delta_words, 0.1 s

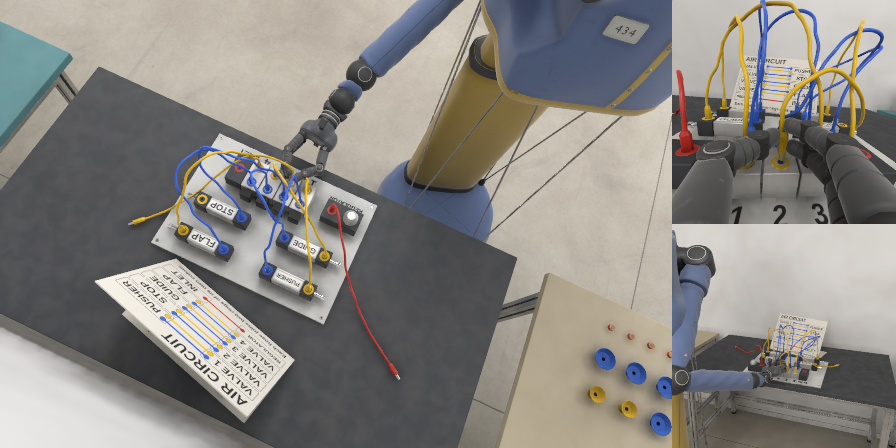R 2 1157 542, -50 6 -86, -86 -3 50, 4, tips 0 -16 175, 15 8 179, -15 13 178. Base. Camera 1251, 10 94 32, 99 -10 0

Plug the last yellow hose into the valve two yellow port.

R left 1 down 6 tipaway 0 close 4t500525487i500477488m500478490 B500500500
